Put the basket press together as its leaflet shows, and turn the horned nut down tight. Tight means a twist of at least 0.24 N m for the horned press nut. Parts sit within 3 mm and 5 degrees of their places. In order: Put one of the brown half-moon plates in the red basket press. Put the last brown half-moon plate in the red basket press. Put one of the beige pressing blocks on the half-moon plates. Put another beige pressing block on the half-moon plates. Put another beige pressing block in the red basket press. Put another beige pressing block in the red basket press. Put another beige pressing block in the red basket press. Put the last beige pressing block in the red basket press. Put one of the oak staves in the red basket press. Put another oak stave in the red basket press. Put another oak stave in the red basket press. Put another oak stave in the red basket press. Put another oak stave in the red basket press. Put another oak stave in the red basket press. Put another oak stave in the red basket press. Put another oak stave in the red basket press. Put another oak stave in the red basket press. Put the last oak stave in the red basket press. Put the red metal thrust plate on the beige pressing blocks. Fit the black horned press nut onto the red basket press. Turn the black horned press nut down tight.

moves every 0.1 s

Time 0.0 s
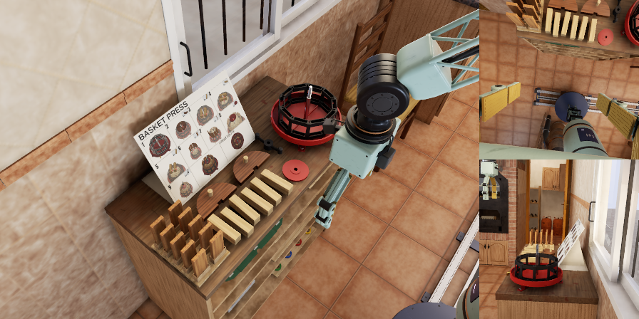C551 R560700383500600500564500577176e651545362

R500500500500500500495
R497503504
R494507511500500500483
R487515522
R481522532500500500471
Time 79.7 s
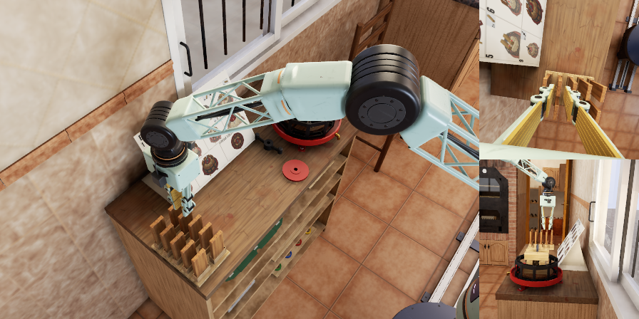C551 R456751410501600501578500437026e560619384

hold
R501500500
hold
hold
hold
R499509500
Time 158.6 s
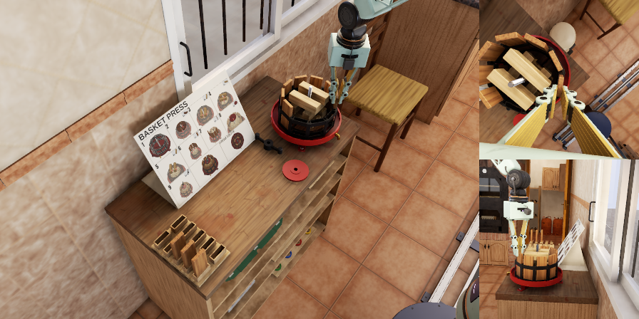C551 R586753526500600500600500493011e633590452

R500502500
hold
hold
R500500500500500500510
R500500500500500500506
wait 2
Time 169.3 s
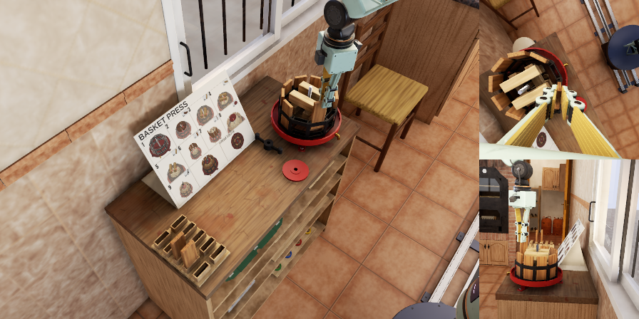C551 R571743509500600500524500403011e627583439

R500527500
R500518499
R500514500
R500508500
hold
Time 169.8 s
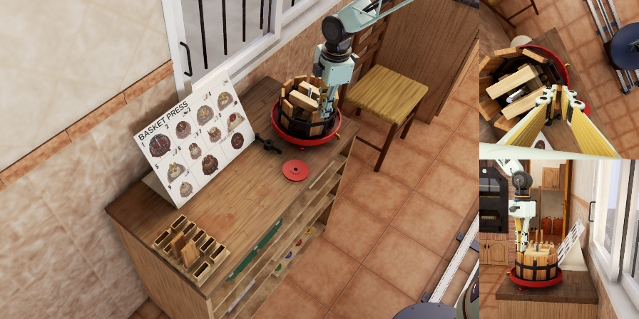C551 R571753509500600500524500403011e624587442

hold
R500500500500500500510
R500500500500500500506
hold
hold
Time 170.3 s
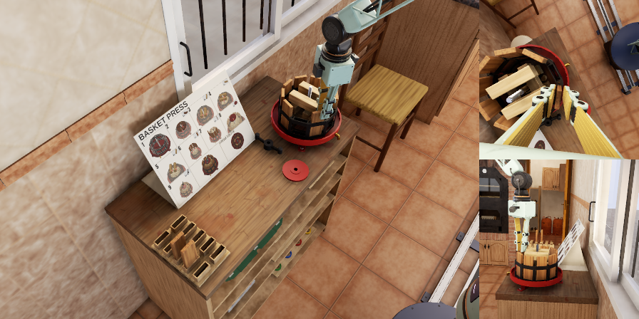C551 R571753509500600500524500403019e625587442

R500499500
R500491500
R500481500
R500472499
R497471497
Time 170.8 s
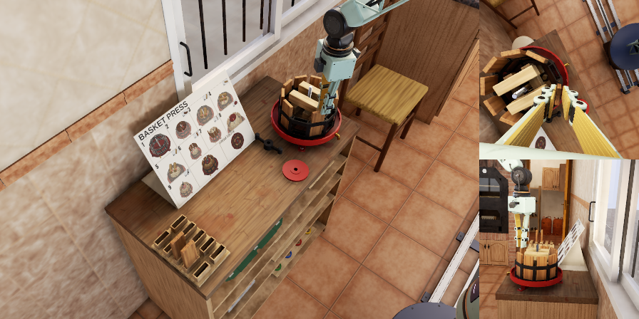C551 R571746509500600500524500403017e627583440

R488478487500498500500
R478487475500496500500
R469495464500495499500
R465500459499494499500
R462501457499494500500
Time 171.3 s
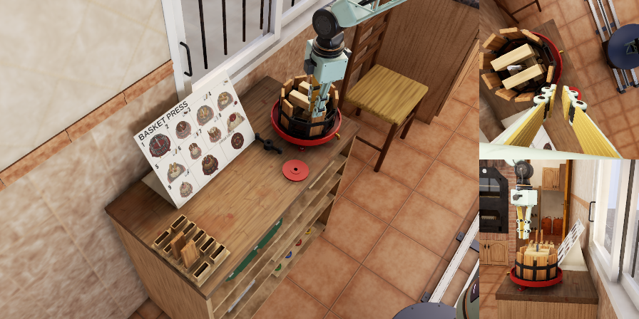C551 R559740495500600501530501405017e622579430

R463501457499494500500
R463500457499494500500
R462501457499493501500
R463501457499493501500
R463501456499494501500
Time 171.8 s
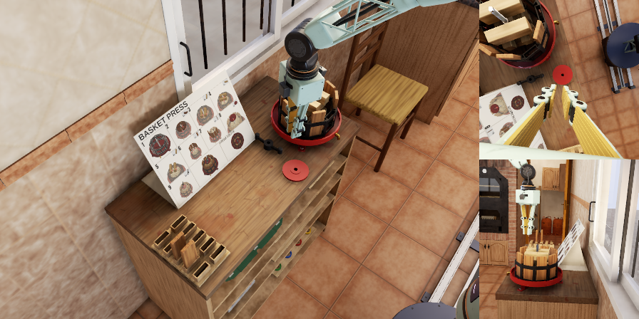C551 R540740473501600501541501409017e611580417

R463501456499494501500
R463502457499494501500
R463502457499494501500
R462502457498494501500
R462502457498493501500
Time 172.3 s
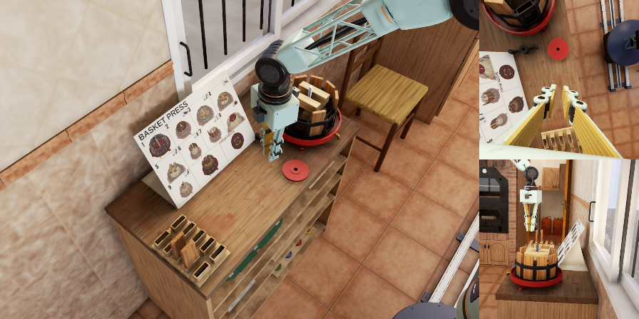C551 R520741450501600501551500414017e599582405

R463503458499493501500
R463503457499494501500
R463503456499494501503
R462503457499494502500
R462503457499494502500
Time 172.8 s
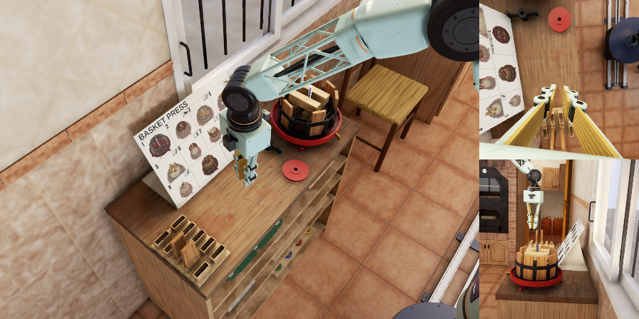C551 R500743427501600501561500421017e588588393

R463503457499494501500
R462505457499493501500
R462505457499493501500
R463505457499494502503
R462505457499494502500
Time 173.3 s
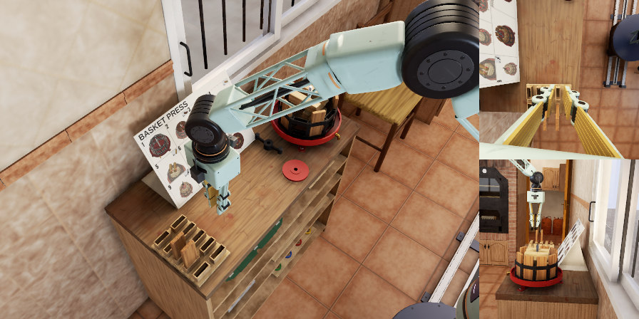C551 R480745405501600501570500428023e576596381

R463505457499494502500
R463508458499494501500
R466511460499494501500
R474513470499495502500
R484512482
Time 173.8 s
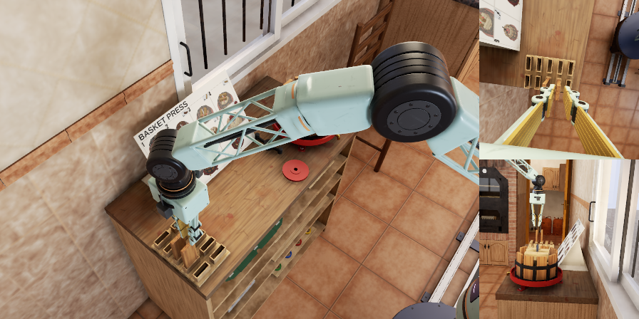C551 R462749384502600501577499436023e564608369

R494508493499499502500
R498503499
hold
hold
R500510500
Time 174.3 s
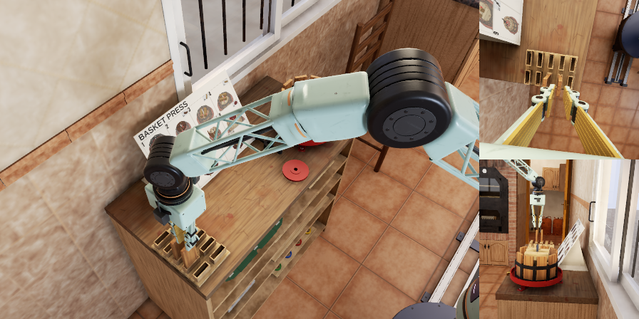C551 R460751382500600500577500437023e563610369

R500519500
R500526500
R500523500
R500514500
hold
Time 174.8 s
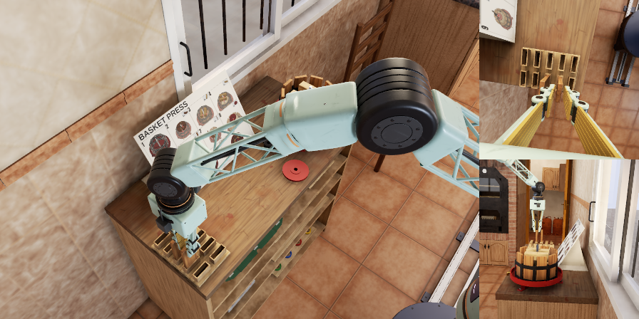C551 R460761382500600500577500437023e560615369

hold
R500499500500500500477
hold
hold
hold
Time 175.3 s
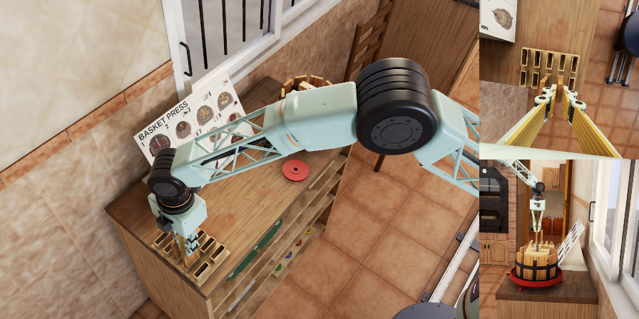C551 R461761382500600500577500437011e560615369

hold
hold
R500498500
R500491500
R500481500
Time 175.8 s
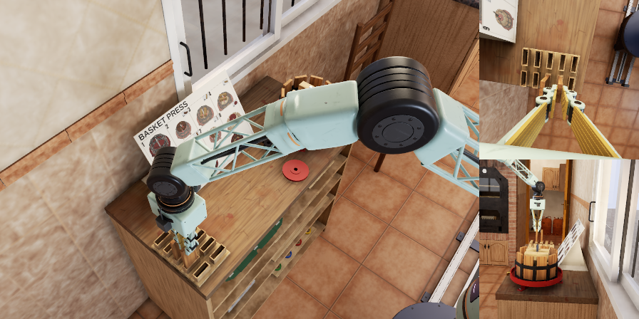C551 R460759382500600500577500437011e561614369

R501466501
R502455502
R508450509
R516453517
R525463528
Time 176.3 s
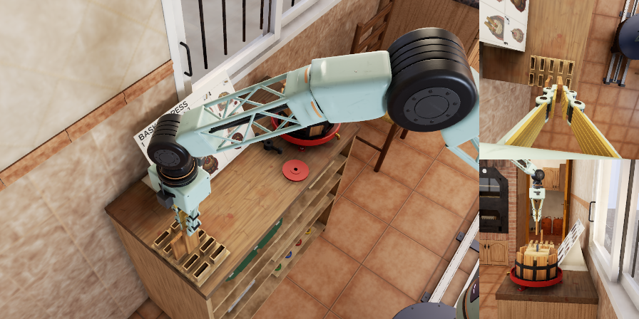C551 R465736387499600500577501437011e569602370

R531473535
R534483540
R536488541
R537489541
R537489542
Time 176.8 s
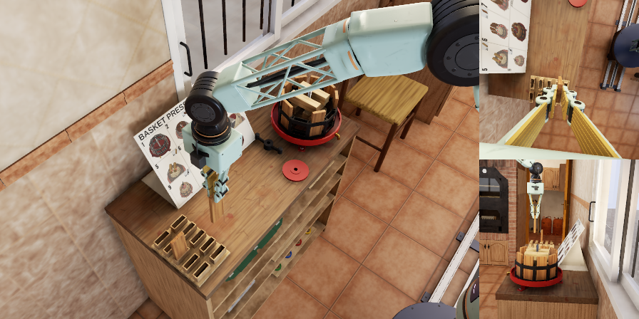C551 R483728408499600499577500437011e583588380

R537488542
R536489541
R536489541
R536489542
R537489542
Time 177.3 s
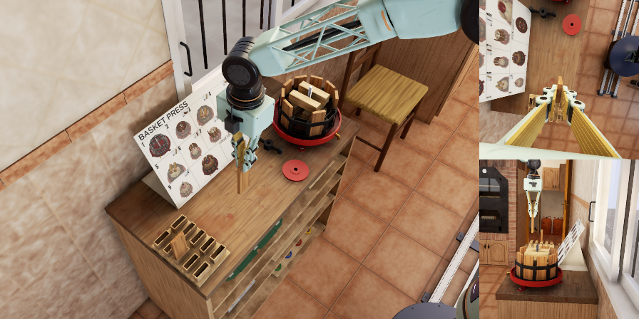C551 R503722429499600499577500437011e597579391

R536489542
R537489541
R536489541
R537488541501501499500
R536489542
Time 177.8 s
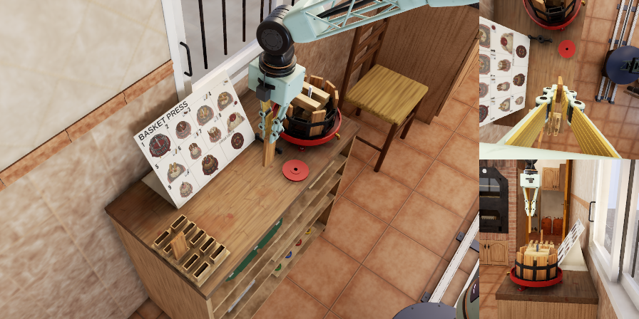C551 R522716451499600499577501436011e610572400

R537489542
R536489542
R536489541
R536489541
R536489542
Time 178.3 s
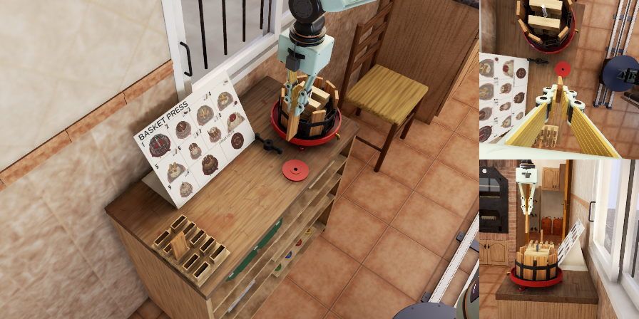C551 R541710472499600499577500436011e622568408

R536489542
R536490541
R536490541
R536491541
R536492542
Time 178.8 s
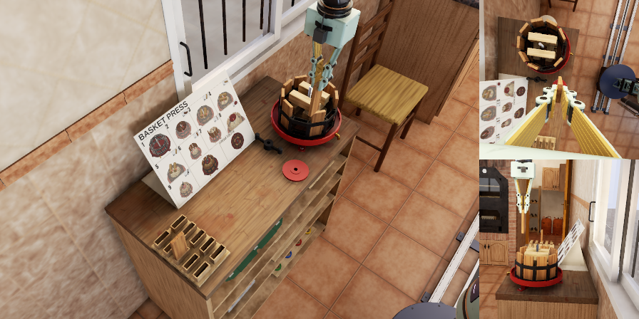C551 R561705494499600499577500436011e633566417

R537496542
R537499541
R535505540
R531512536
R521524525
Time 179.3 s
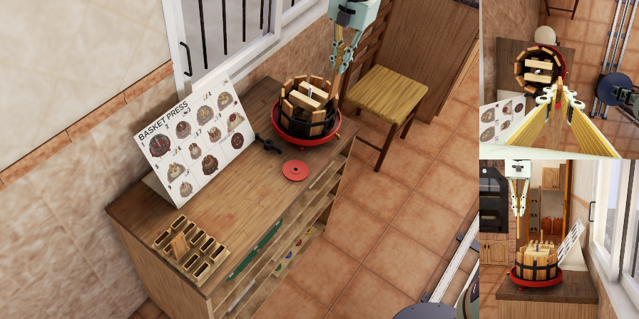C551 R579708514499600498577500436011e641569428

R511534513502501499500
R503544504
R500549501
R499541499
R499527499
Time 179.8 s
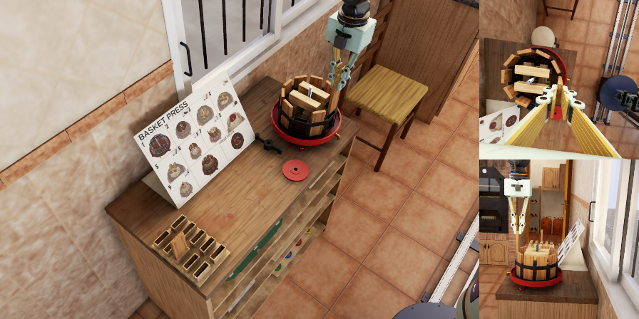C551 R581729516500600500576500435011e637576437

R500512499
R500505499500500500500
R500500499
hold
hold
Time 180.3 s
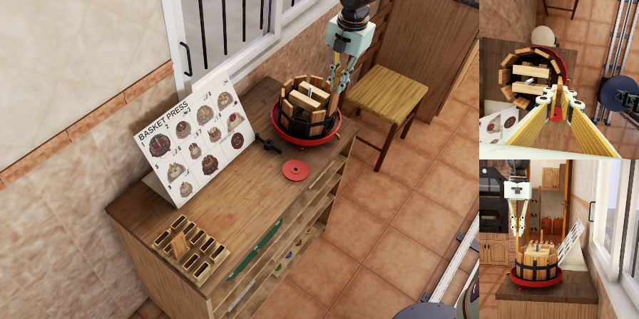C551 R581731516500600500576500435011e636577438

hold
R499503500
R499507499
R499512499
R500518500
R500529500
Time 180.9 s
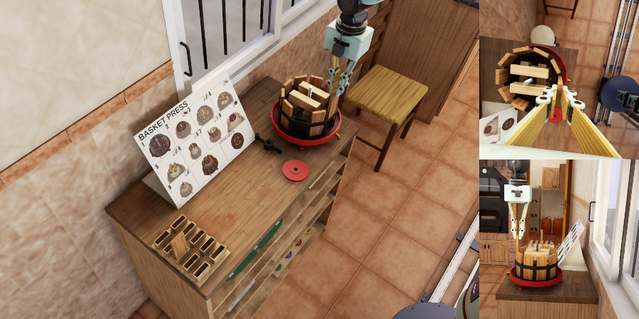C551 R580735516500600500576500435011e634579439

R500537500
R500535500
R500527500
R500519500
R500515500
